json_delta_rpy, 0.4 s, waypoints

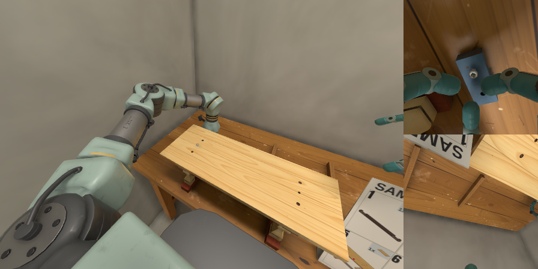R 510 -233 351, 20 35 -92, -6 94 34, 142, tips 0 -82 147, 71 41 146, -71 41 147. L 579 295 56, -7 0 -100, 98 17 -7, 24, tips 0 20 132, 18 -10 132, -17 -10 132. Base. Head 32 40. Camera 98 45 575, 65 40 -65, 53 -85 0

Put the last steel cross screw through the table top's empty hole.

{"right": {"position": {"x": 0.1, "y": -0.4, "z": -0.2}, "thumb": {"thumb_x": 0.0, "thumb_y": 0.1, "thumb_z": 0.0}, "index": {"index_x": 0.3, "index_y": 0.2, "index_z": -0.1}, "middle": {"middle_x": -0.2, "middle_y": 0.0, "middle_z": 0.3}}, "left": {"position": {"x": 0.2, "y": 1.5, "z": -35.3}, "rotation": {"roll": 0.0, "pitch": 0.0, "yaw": 0.2}, "thumb": {"thumb_x": 0.0, "thumb_y": -0.6, "thumb_z": -0.1}, "index": {"index_x": -0.7, "index_y": 0.4, "index_z": 0.3}, "middle": {"middle_x": 0.7, "middle_y": -0.2, "middle_z": 0.1}}, "base": {"forward": 0.1, "left": 0.2, "turn_left": 0.0}}
